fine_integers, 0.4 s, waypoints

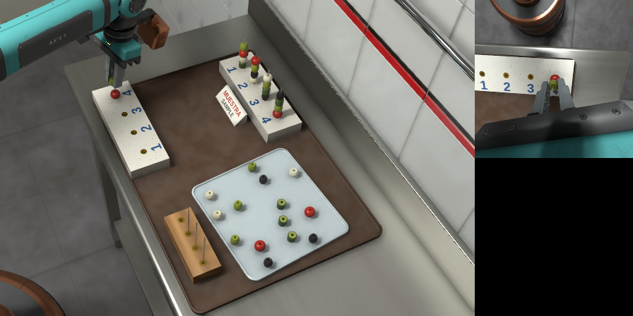R 625 91 99, -21 0 -98, 0 100 0, 17. Camera 109 -810 1132, 44 42 -79, 74 -67 5
62496,9081,9915,4,-29281,-19,1687

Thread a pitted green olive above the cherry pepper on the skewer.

62497,9137,7776,2,-29296,-22,1538
